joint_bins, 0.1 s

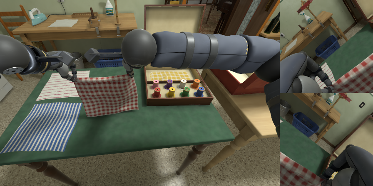R joints 101 16 -85 110 -127 89 -96, 521 55 1032, 22 4 -97, 96 17 23, 0, tips 9 42 124, 18 49 125, 6 45 63, -10 43 56, -22 42 51. L joints 95 71 -75 133 60 -80 63, 492 257 1032, 22 1 -97, -97 -2 -22, 0, tips 15 -39 123, 17 -53 124, 7 -45 63, -10 -43 56, -22 -42 51. Torso joints 606. Base. Head 2 45. Camera 131 4 1320, 71 2 -71, 3 -100 0

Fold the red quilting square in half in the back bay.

132 129 130 125 128 127 123 0 128 128 128 128 128 128 128 128 128 128 128 128 128 128 128 133 123 130 122 129 127 126 0 128 128 128 128 128 128 128 128 128 128 128 128 128 128 128 129 128 128 128 128 128
